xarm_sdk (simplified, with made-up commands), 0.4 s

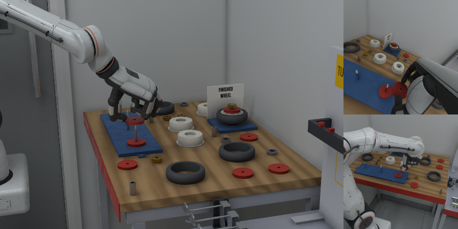R 501 -90 100, -1 26 -97, 100 -3 -1, 27, tips 24 33 155, 24 98 157, 9 64 89, -14 60 80, -31 60 72. Base. Camera 220 -1579 590, 24 92 -30, 97 -26 -2
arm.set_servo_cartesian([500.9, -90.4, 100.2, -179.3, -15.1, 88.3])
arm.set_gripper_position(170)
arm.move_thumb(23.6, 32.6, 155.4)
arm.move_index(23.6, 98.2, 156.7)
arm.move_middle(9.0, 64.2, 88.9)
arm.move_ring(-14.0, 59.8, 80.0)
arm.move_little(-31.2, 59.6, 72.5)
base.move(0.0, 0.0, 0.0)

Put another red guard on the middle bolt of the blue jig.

arm.set_servo_cartesian([524.5, 9.8, 106.1, -179.5, -16.2, 105.1])
arm.set_gripper_position(74)
arm.move_thumb(24.2, 42.4, 152.0)
arm.move_index(24.8, 88.9, 153.4)
arm.move_middle(9.1, 64.3, 88.7)
arm.move_ring(-15.0, 61.6, 79.0)
arm.move_little(-30.7, 59.6, 72.3)
